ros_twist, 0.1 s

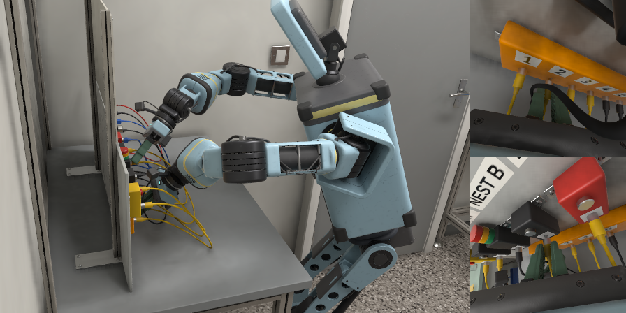R 626 187 221, 47 59 -66, 36 -81 -47, 12. L 602 238 91, 68 8 -73, 39 -88 27, 12. Base. Camera 296 1384 848, 4 -90 -44, -99 -7 7

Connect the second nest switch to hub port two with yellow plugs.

right_twist: {linear: {x: 0.033, y: 0.009, z: -0.007}, angular: {x: 0.00, y: 0.00, z: 0.00}}
right_gripper: {position: 0.000}
left_twist: {linear: {x: 0.036, y: 0.008, z: -0.009}, angular: {x: 0.00, y: 0.00, z: 0.00}}
left_gripper: {position: 0.000}
cmd_vel: {linear: {x: 0.000, y: 0.000}, angular: {z: 0.00}}
